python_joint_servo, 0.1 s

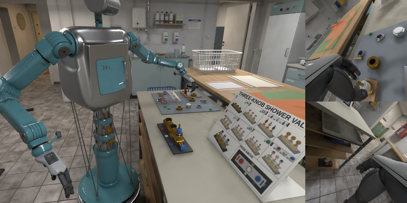R joints -28 48 10 102 45 -36 5, 331 -461 798, 0 0 -100, 100 0 0, 96, tips 15 -12 123, 21 106 124, 4 106 125. L joints -32 58 36 68 93 -47 -44, 279 690 874, -1 0 -100, -99 -12 1, 38, tips 16 -20 124, 24 -73 125, 6 -73 126. Torso joints 377. Base. Camera 915 -680 1337, -56 75 -36, 80 60 1
right.servo_j([-0.487, 0.834, 0.168, 1.784, 0.780, -0.629, 0.080])
right.gripper.move(0.096)
right.move_thumb(0.015, -0.012, 0.123)
right.move_index(0.021, 0.106, 0.124)
right.move_middle(0.004, 0.106, 0.125)
left.servo_j([-0.550, 1.009, 0.627, 1.191, 1.615, -0.824, -0.768])
left.gripper.move(0.038)
left.move_thumb(0.016, -0.020, 0.124)
left.move_index(0.024, -0.073, 0.125)
left.move_middle(0.006, -0.073, 0.126)
torso.move(0.377)
base.move(0.000, 0.000, 0.000)

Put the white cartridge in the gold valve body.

right.servo_j([-0.488, 0.834, 0.169, 1.784, 0.781, -0.628, 0.080])
left.servo_j([-0.484, 0.985, 0.571, 1.137, 1.621, -0.802, -0.827])
